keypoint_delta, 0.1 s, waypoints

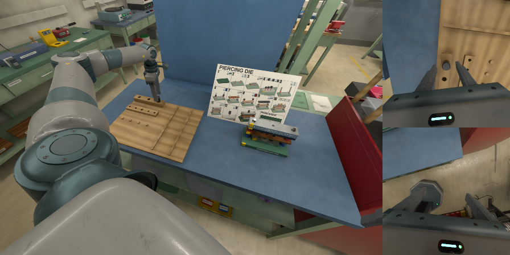R 468 406 17, 0 100 0, 74 0 -67, 128. L -211 551 749, 0 100 0, -7 0 -100, 61. Base. Head 42 48. Camera 639, 0 75 66, 100 0 0

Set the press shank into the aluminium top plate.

R501500499499500501499501501 L500519500 B500500500
